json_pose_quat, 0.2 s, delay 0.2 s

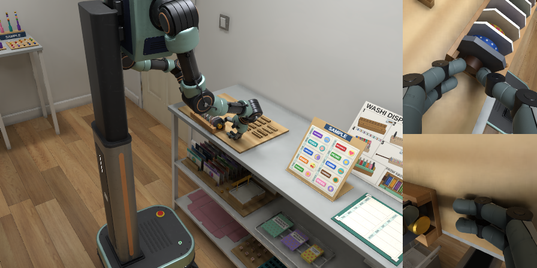R 440 -78 18, -6 53 -85, 9 -84 -53, 42, tips 0 -67 142, 12 -8 133, -12 -8 133. L 404 188 51, 13 -64 -76, -83 -49 27, 16, tips 0 16 147, 12 -12 147, -12 -22 147. Base. Camera -451 -1199 943, 46 70 -55, 85 -52 4
{"right": {"position": [0.440, -0.078, 0.018], "rotation": [0.275, -0.960, -0.053, 0.014], "gripper": 0.042, "thumb": [0.000, -0.067, 0.142], "index": [0.012, -0.008, 0.133], "middle": [-0.012, -0.008, 0.133]}, "left": {"position": [0.404, 0.188, 0.051], "rotation": [0.270, 0.836, -0.426, 0.217], "gripper": 0.016, "thumb": [0.000, 0.016, 0.147], "index": [0.012, -0.012, 0.147], "middle": [-0.012, -0.022, 0.147]}, "base": [0.000, 0.000, 0.000]}

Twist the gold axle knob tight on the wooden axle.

{"right": {"position": [0.440, -0.076, 0.018], "rotation": [0.276, -0.959, -0.053, 0.014], "gripper": 0.034, "thumb": [0.000, -0.058, 0.150], "index": [0.012, -0.008, 0.134]}, "left": {"position": [0.403, 0.186, 0.046], "rotation": [0.268, 0.837, -0.426, 0.215], "gripper": 0.001, "thumb": [0.000, 0.012, 0.146], "index": [0.012, 0.001, 0.144], "middle": [-0.012, -0.021, 0.146]}}
